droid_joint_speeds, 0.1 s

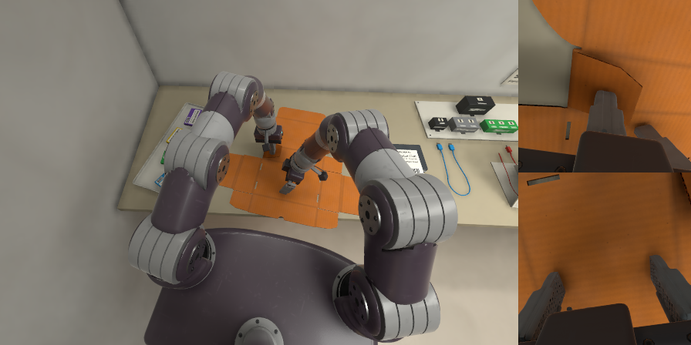R joints -20 41 51 67 42 21 -109, 432 4 18, 0 26 -97, 100 -1 0, 94. L joints -8 64 13 69 20 35 -9, 539 78 36, -1 -19 -98, 0 -98 19, 0. Torso joints 748. Base. Camera 6 14 825, 47 10 -88, 22 -98 0

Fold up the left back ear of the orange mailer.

[0.01, 0.01, 0.00, 0.00, 0.00, 0.01, 0.00, 0.00, -0.03, -0.45, -0.12, 0.28, -1.04, 0.23, 0.91, 1.00, -0.001, 0.000, 0.000, 0.00]
